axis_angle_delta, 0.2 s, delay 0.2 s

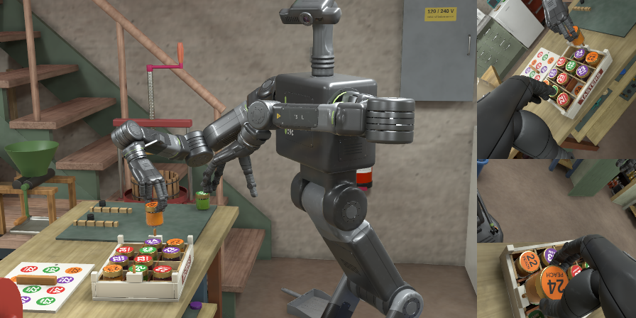R 441 -188 174, -1 0 -100, -25 97 0, 44, tips 15 15 125, 24 74 126, 6 75 125, -10 42 57, -22 41 51. L 347 148 292, 0 0 -100, -57 82 0, 96, tips 15 12 123, 21 -106 124, 4 -106 125, -13 -107 122, -28 -104 102. Base. Camera 1011 1564 740, -42 -88 -23, -90 44 -2

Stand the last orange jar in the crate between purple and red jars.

right position: 2.3 11.9 -0.4; rotation: -0.01 -0.08 1.00 2.0; gripper: 2.9; thumb: 0.2 2.8 -0.6; index: -0.2 -1.4 -0.3; middle: 0.0 -1.3 -0.4; ring: 0.0 0.0 0.0; little: 0.0 0.1 -0.1
left position: 0.0 0.1 0.0
